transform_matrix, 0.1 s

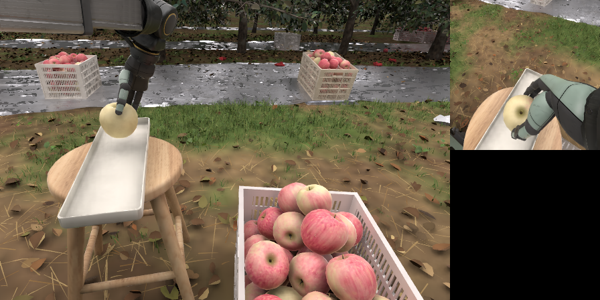R 620 -207 544, -50 34 -79, 86 18 -47, 75, tips 15 3 125, 21 92 126, 4 94 125, -13 87 122. Camera -25 -320 777, 86 -20 -48, -21 -98 3
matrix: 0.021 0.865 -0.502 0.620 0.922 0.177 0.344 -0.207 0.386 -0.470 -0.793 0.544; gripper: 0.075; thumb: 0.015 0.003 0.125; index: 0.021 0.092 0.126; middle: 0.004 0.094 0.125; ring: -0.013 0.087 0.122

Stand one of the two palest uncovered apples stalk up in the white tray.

matrix: 0.028 0.864 -0.502 0.620 0.920 0.174 0.351 -0.205 0.391 -0.472 -0.790 0.542; gripper: 0.060; thumb: 0.016 0.024 0.124; index: 0.021 0.079 0.125; middle: 0.004 0.087 0.125; ring: -0.012 0.085 0.122
